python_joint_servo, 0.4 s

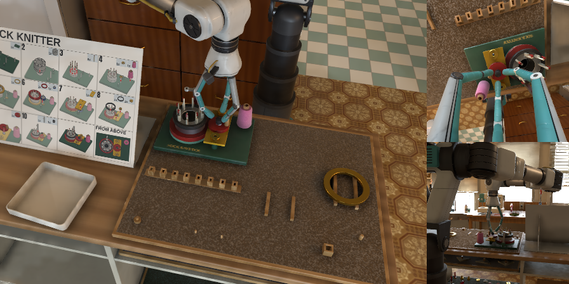R joints 79 44 -84 104 -99 90 11, 475 -127 903, 0 0 -100, -66 -75 1, 26, tips 0 -19 200, 17 10 200, -17 10 200. Torso joints 372. Base. Camera 1214 7 1583, -68 -13 -72, -23 97 4
arm.servo_j([1.385, 0.765, -1.458, 1.809, -1.731, 1.579, 0.187])
arm.gripper.move(0.026)
arm.move_thumb(0.000, -0.019, 0.200)
arm.move_index(0.017, 0.010, 0.200)
arm.move_middle(-0.017, 0.010, 0.200)
torso.move(0.372)
base.move(0.000, 0.000, 0.000)

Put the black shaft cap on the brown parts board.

arm.servo_j([1.355, 0.763, -1.472, 1.798, -1.760, 1.548, 0.181])
arm.move_middle(-0.017, 0.011, 0.200)
